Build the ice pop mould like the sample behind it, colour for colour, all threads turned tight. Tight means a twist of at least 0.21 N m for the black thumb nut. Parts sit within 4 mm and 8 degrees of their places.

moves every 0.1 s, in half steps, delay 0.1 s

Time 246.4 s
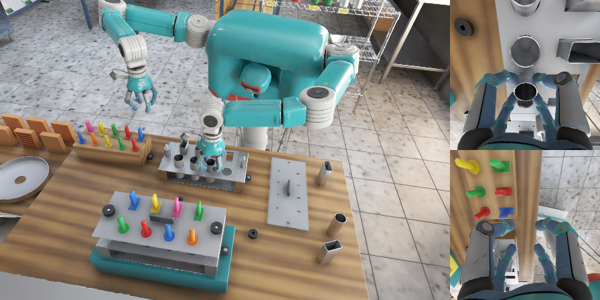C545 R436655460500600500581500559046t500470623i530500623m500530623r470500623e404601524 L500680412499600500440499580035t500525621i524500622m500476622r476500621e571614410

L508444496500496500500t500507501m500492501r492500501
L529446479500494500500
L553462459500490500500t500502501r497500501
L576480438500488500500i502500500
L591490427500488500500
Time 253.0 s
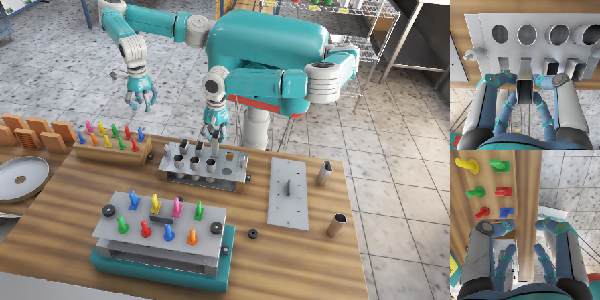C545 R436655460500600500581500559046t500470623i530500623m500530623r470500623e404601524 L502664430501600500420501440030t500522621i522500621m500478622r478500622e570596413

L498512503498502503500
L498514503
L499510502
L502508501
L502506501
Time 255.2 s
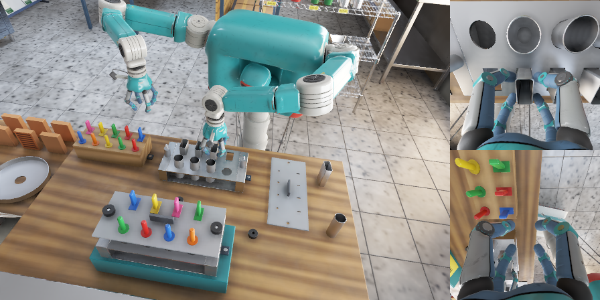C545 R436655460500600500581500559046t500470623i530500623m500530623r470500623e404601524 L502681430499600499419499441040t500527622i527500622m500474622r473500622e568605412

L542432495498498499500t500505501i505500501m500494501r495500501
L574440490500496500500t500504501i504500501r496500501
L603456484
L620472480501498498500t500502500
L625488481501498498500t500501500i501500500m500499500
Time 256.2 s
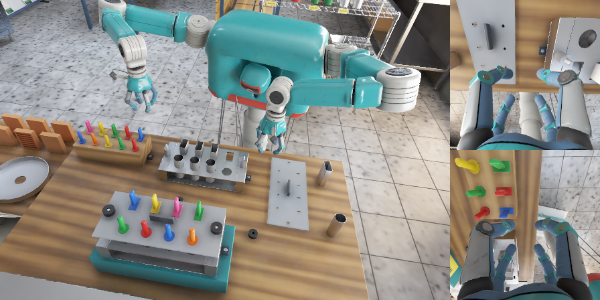C545 R436655460500600500581500559046t500470623i530500623m500530623r470500623e404601524 L551666422499600499422499438053t500533623i533500623m500467623r467500623e617592403

L627512481501496498500e633504543
L626512479e633506557
L619514482500498500500e621506568
L611514484502498501500e603504576
L589516486
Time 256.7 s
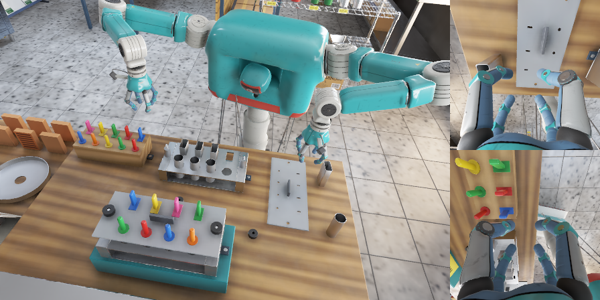C545 R436655460500600500581500559046t500470623i530500623m500530623r470500623e404601524 L585670417499600499423499436053t500533623i533500623m500466623r467500623e653593416

L568516489500496500500
L536510493
hold
hold
hold
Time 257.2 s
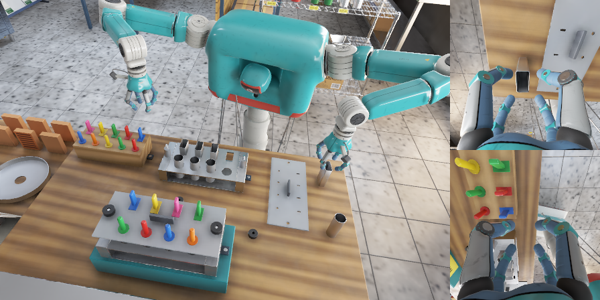C545 R436655460500600500581500559046t500470623i530500623m500530623r470500623e404601524 L600674415499600500424499435053t500533623i533500623m500466623r467500623e666594428

hold
hold
L504506505501502498500
L507518507r501500500
L507526505501500498500t500495499i493500498m500508498r508500498
L503528502t500497500i497500500m500503500r503500500
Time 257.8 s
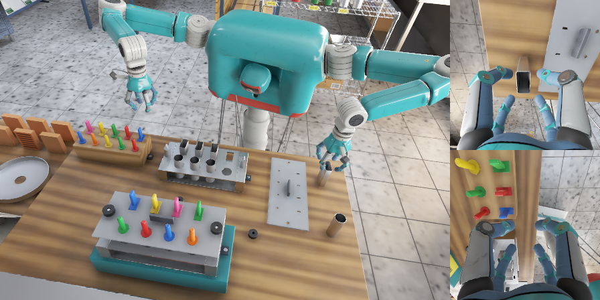C545 R436655460500600500581500559046t500470623i530500623m500530623r470500623e404601524 L600676415500600501424500435053t500533623i533500623m500466623r467500623e666595427

L500522500t500490500i490500500m500510500r506500500
L500512500t500496501i497500501m500503501r503500501
L500504500t500496500i496500500m500504500r504500500
Lt500497500i496500500m500504500r504500500
Lt500492497i489500496m500512496r511500496
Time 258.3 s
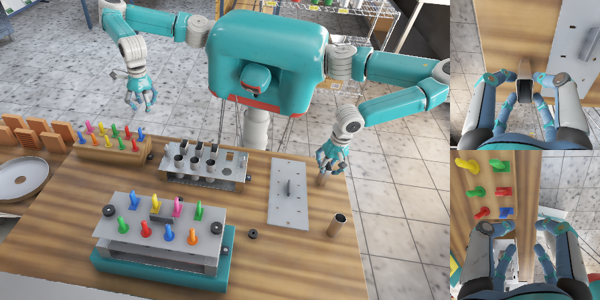C545 R436655460500600500581500559046t500470623i530500623m500530623r470500623e404601524 L601681415500600501424501435038t500526623i526500623m500474623r474500623e665597425

Lt500479490i471500485m500529484r529500485
Lt500470480i460500470m500540469r540500470
Lt500474484i464500475m500536475r536500475
L499494502t500477487i468500479m500532479r532500479
L492474504t500479488i469500480m500531480r531500480
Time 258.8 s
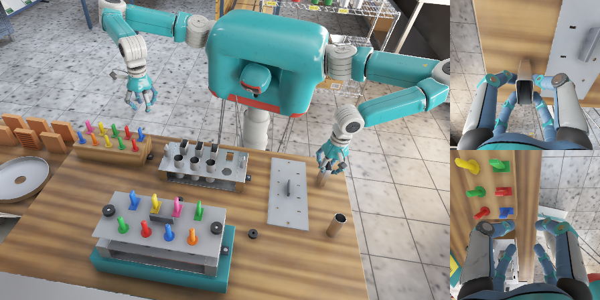C545 R436655460500600500581500559046t500470623i530500623m500530623r470500623e404601524 L601681415500600501424501435030t500521622i522500622m500478622r478500622e665597425

L479452505t500480489i470500481m500530481r530500481
L450442509498502499500i470500482r530500482
L421442513i471500482m500530482r529500482e437478450
L404446517500502500500e414474441
L398448518500502500500
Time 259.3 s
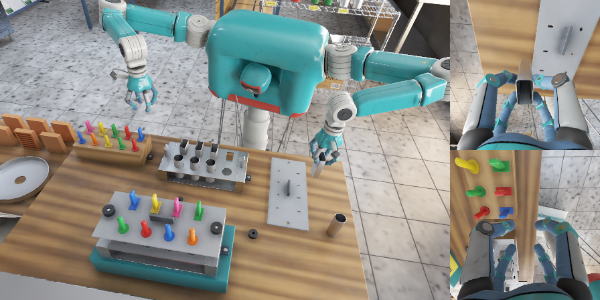C545 R436655460500600500581500559046t500470623i530500623m500530623r470500623e404601524 L590670417501600500424501436030t500521622i522500622m500478622r478500622e658593420

L395450518500502500500
L393450519500502500500
L394452517500502500500
L395452518500502500500e392472481
L394452520499502502500e392470491
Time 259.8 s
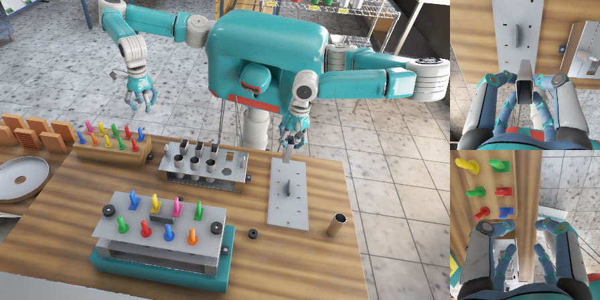C545 R436655460500600500581500559046t500470623i530500623m500530623r470500623e404601524 L561657421501600500422501437030t500521622i522500622m500478622r478500622e629587407

L393454519499502502500e392476499
L393460519500502500500t500481490i471500483m500529483r528500483
L395468518500502500500
L408488517499502502500
L425514514499502502500
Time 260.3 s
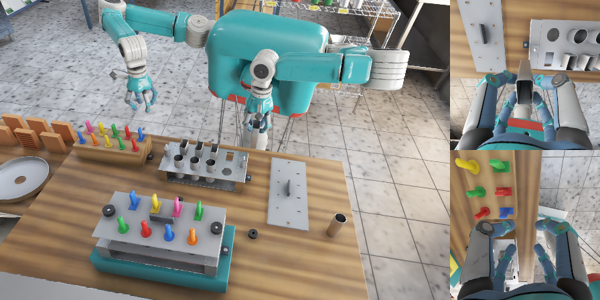C545 R436655460500600500581500559046t500470623i530500623m500530623r470500623e404601524 L532647426501600501421501438030t500522622i522500622m500478622r478500622e600581407

L442546511499502502500
L454568507
L469570506500502500500
L483556503500504500500
L493530503
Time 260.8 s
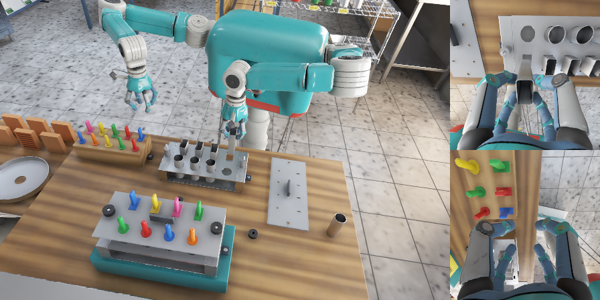C545 R436655460500600500581500559046t500470623i530500623m500530623r470500623e404601524 L516659428501600500420501440030t500522622i522500622m500478622r478500622e583589408

L499508502
hold
Lm500528483
hold
L503502502
L504508501
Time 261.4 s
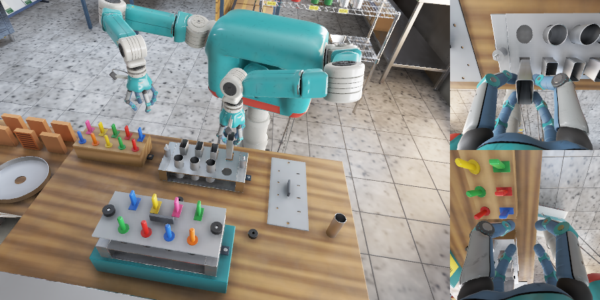C545 R436655460500600500581500559046t500470623i530500623m500530623r470500623e404601524 L515664428501600500419501441030t500522622i522500622m500478622r478500622e581592408

L504512501
L502510501
L501508503499502502500
L499506502
L502502501500500500500
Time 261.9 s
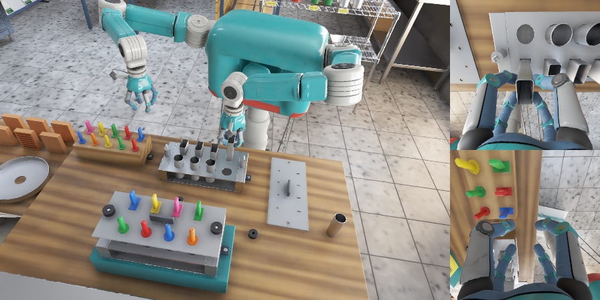C545 R436655460500600500581500559046t500470623i530500623m500530623r470500623e404601524 L516667428500600500419500441030t500522622i522500622m500478622r478500622e582594408

hold
hold
hold
L499516502
L499538502
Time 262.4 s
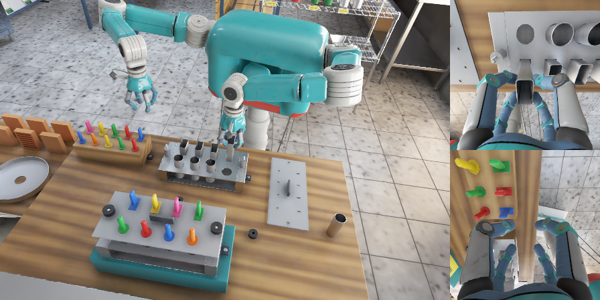C545 R436655460500600500581500559046t500470623i530500623m500530623r470500623e404601524 L516668428500600500419500441030t500522622i522500622m500478622r478500622e582594408

L500550500
L500548500t500486493i477500488m500522488r522500488
L501532503t500495498i492500497m500508497r508500497
L501514503t500501500i501500500m500499500r499500500
L502504501t500502500i502500500m500498500r498500500
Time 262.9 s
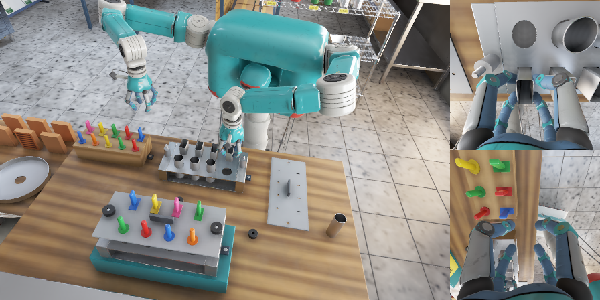C545 R436655460500600500581500559046t500470623i530500623m500530623r470500623e404601524 L516680428500600500419500441032t500523622i523500622m500477622r477500622e579601407

Lt500503500i503500500m500497500r497500500
Lt500503500i503500500m500497500r497500500
Lm500497500r497500500
hold
Lt500501500i502500500m500498500
L499492502t500504501i504500501m500496501r497500501
L500468500r497500501e502476504
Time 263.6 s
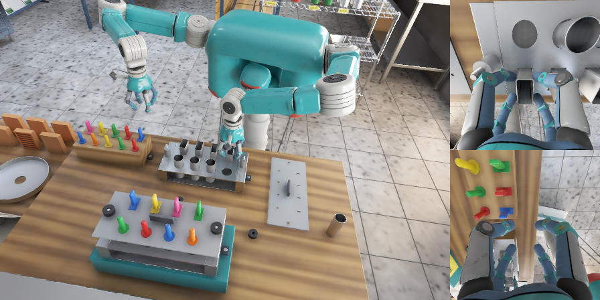C545 R436655460500600500581500559046t500470623i530500623m500530623r470500623e404601524 L516680428500600500419500441041t500527622i527500622m500473622r472500622e579601407

L504440498r497500501
L517428490t500502500i502500500m500498500r498500500
L532434478
L557456456r499500500
L578480439
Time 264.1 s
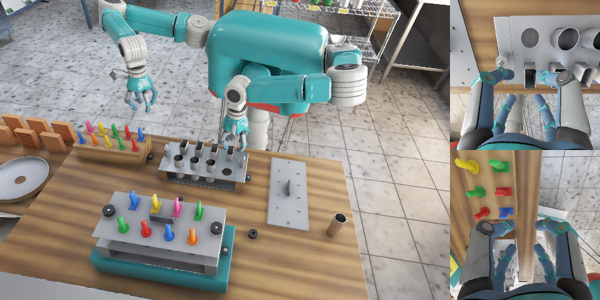C545 R436655460500600500581500559046t500470623i530500623m500530623r470500623e404601524 L519667426500600500419500441049t500531623i531500623m500469623r469500623e585593407

L591494427
L594500424
L595504425500500500500
L595506425
L596508423e594506508
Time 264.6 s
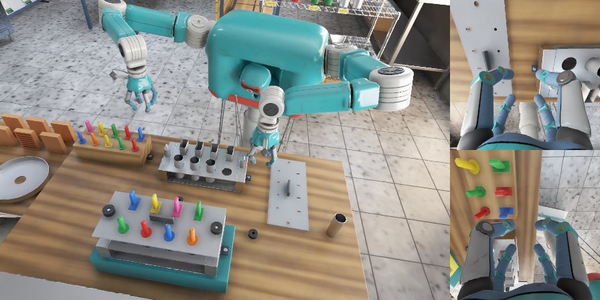C545 R436655460500600500581500559046t500470623i530500623m500530623r470500623e404601524 L543665406500600500419500441050t500531623i532500623m500468623r469500623e612593403

L595508422500500500500e585502514
L595508422
L595508422500498500500
L596508423
L594508424499500502500
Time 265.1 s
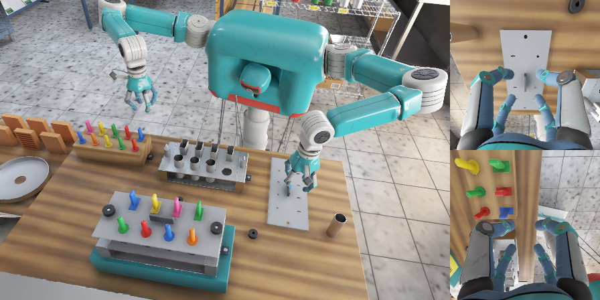C545 R436655460500600500581500559046t500470623i530500623m500530623r470500623e404601524 L569668385500600500419500441050t500531623i532500623m500468623r469500623e635595406

L589510427
L582512433
L569514445
L552514460500500500500
L526508479
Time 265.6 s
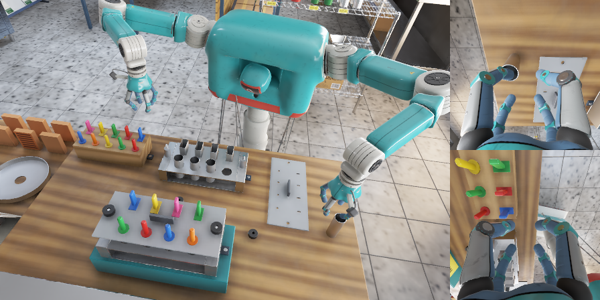C545 R436655460500600500581500559046t500470623i530500623m500530623r470500623e404601524 L593672366499600500419500441050t500531623i532500623m500468623r469500623e646599410

L509500494
hold
hold
hold
hold
L498498503
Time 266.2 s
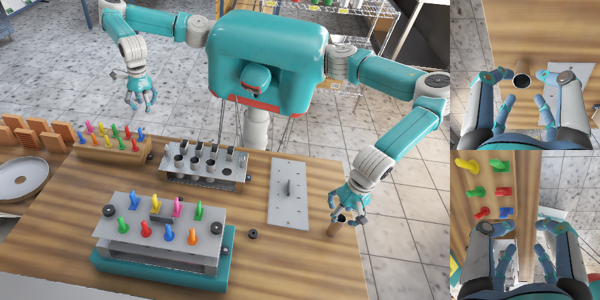C545 R436655460500600500581500559046t500470623i530500623m500530623r470500623e404601524 L596673363499600500419500441050t500531623i532500623m500468623r469500623e647600411

hold
hold
hold
L505508503
L511518505e502498501
L511526502t500495499i492500498m500508498r508500498e500502500
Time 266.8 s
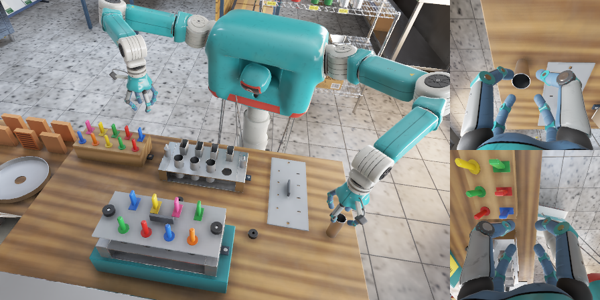C545 R436655460500600500581500559046t500470623i530500623m500530623r470500623e404601524 L596674363499600500419500441050t500531623i532500623m500468623r469500623e647601411

L503528499t500497500i497500500m500503500r503500500e498514496
L500526500t500490500i490500500m500510500r510500500e496514495
L500514500t500494498i491500497m500509497r509500497e498504499
L501504503t500481491i473500486m500527486r527500486e500502500
Lt500497501i497500501m500503501r503500501e502502501
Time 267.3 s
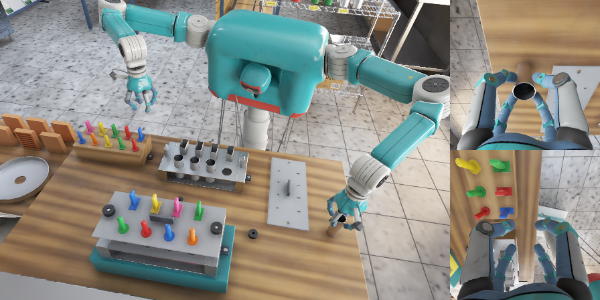C545 R436655460500600500581500559046t500470623i530500623m500530623r470500623e404601524 L598681363499600500419500441033t500523622i523500622m500477622r477500622e647602410

Lt500493498i489500497m500511497r510500497
L502498501t500480490i472500484m500528484r527500484
Lt500470478i459500465m500541465r540500466
Lt500472480i461500468m500538468r537500469
Lt500473481i462500469m500537470r535500472
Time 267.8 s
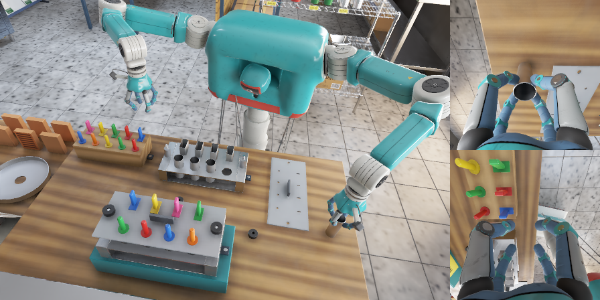C545 R436655460500600500581500559046t500470623i530500623m500530623r470500623e404601524 L597682364499600500419500441027t500520622i521500622m500480622r482500621e647603410

Li460500467r535500472
L495486504t500478487i466500476m500532478r529500481
L485468511t500481489i468500479m501529481r526500483
L461458524m501529481
L431458540t500480489m501529481
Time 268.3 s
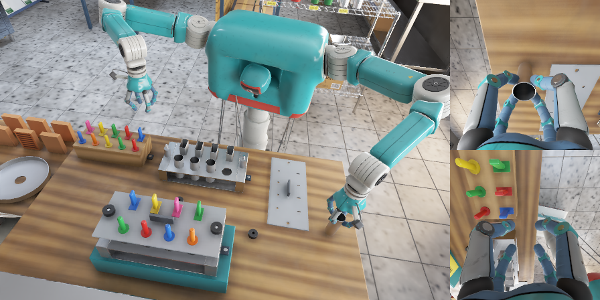C545 R436655459500600500581500559046t500470623i530500623m500530623r470500623e404601524 L596679364499600500420500441026t500520621i521500622m500480621r482500621e647601410

L410464550499500497500t500477486i465500474m501533476r530500479
L401468556t500474483i462500469m501536472r534500474
L399468559t500471480i459500464m501539467r537500470
L399468559m501539467e433482481
L399470559t500472480m501539467r536500470e429482483
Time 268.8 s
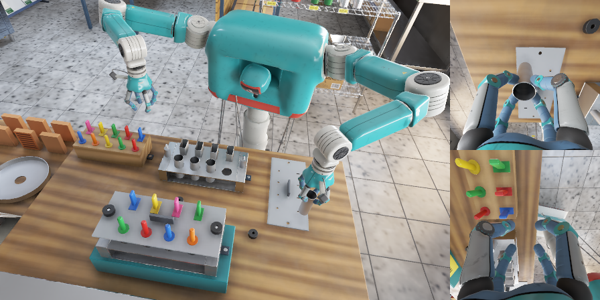C545 R436655460500600500581500559046t500470623i530500623m500530623r470500623e404601524 L572670377500600500420500441026t500520621i521500622m500481621r482500620e635597406

L399472559m501538467e423484486
L398472561m501538468r536500471e417486490
L399472559m501539467e414486494
L396476560m501539467
L396482560m501539467
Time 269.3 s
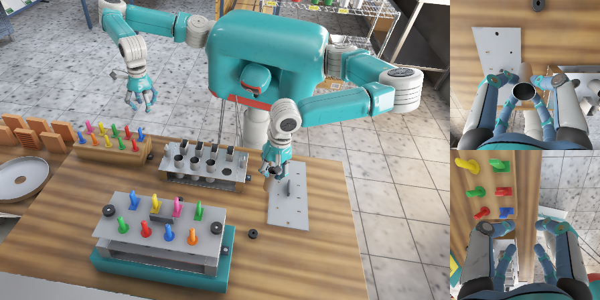C545 R436655460500600500581500559046t500470623i530500623m500530623r470500623e404601524 L544663393500600500420500441026t500520621i521500622m500481621r482500620e613593403

L400488558m502539467
L404494555m502539467
L418504548m502539467
L438514537m502539467
L463514523m502539467
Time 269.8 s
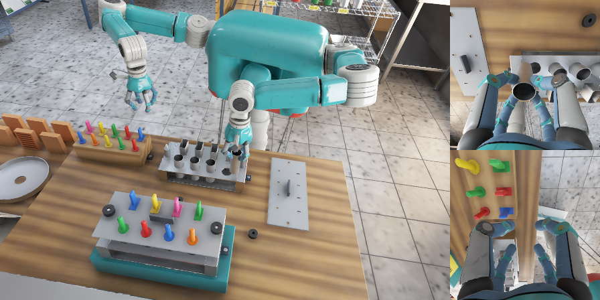C545 R436655460500600500581500559046t500470623i530500623m500530623r470500623e404601524 L518661408500600500420500441026t500520621i521500622m500481621r482500620e588593406

L486506510m502539467
Lt500477486i463500472m503534475r531500479
Lt500481489i468500477m503529480r526500484
Lm503529480
Lm503529481
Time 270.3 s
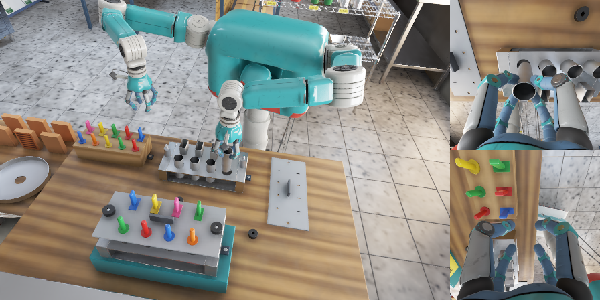C545 R436655460500600500581500559046t500470623i530500623m500530623r470500623e404601524 L513663411500600500420500441026t500520621i521500622m500480621r482500621e583595407

Lm503529481
Lm503529480
L502496501m503529480
Lm504529480r526500484
Lt501480489i467500477m504529480
Lt501480489m504529480
L502498501498500499500t501480489m504529480
L503506502497500498500t501480489m504529480
L502512504495500497500t501480489m504529480
L501512503t501480489i467500476m504529480
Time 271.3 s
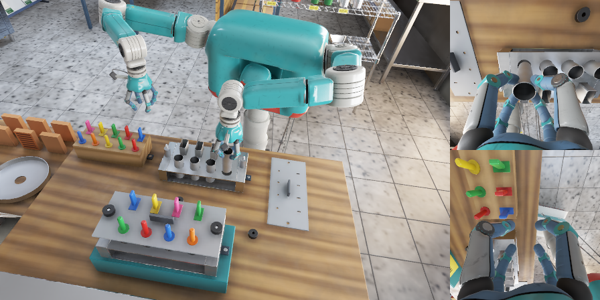C545 R436655460500600500581500559046t500470623i530500623m500530623r470500623e404601524 L513664410501600499420500441027t500520621i521500622m500480621r482500621e583595407

L502510501t501480489m504529480
L502510501t501480489m504529481r525500485
L501506503t501480489m504529481
L501502503t501480489m504529481
Lt501480489m504529481
